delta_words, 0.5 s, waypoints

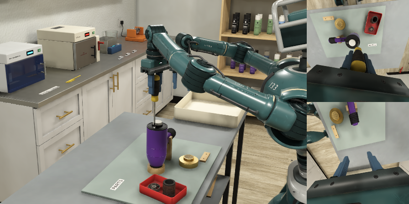R 137 512 1663, 0 100 0, -93 0 37, 55. L 13 439 1385, 0 100 0, -64 0 -77, 29. Base. Camera 1622, 1 33 94, 100 -2 0

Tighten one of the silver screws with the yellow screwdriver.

R up 1 L up 2 ccw 63 close 28 B500500500
